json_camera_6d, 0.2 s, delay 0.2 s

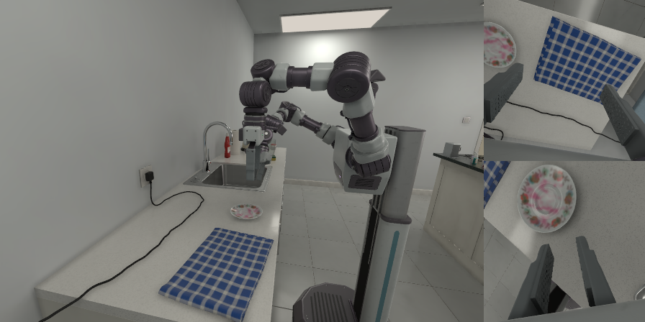R 67 94 1038, -23 96 -19, -60 1 80, 30. L 36 29 669, -1 97 26, -21 25 -94, 104. Camera 1387, 1 -97 -26
{"right": {"position": [0.067, 0.094, 1.038], "rotation": [-0.764, -0.293, -0.575, -0.604, 0.010, 0.797], "gripper": 0.030}, "left": {"position": [0.036, 0.029, 0.669], "rotation": [0.977, 0.064, -0.204, -0.214, 0.251, -0.944], "gripper": 0.104}}

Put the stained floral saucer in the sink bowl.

{"right": {"position": [0.067, 0.128, 1.030], "rotation": [-0.955, -0.295, 0.026, -0.072, 0.317, 0.946], "gripper": 0.030}, "left": {"position": [0.036, 0.029, 0.669], "rotation": [0.977, 0.063, -0.204, -0.213, 0.251, -0.944], "gripper": 0.104}}
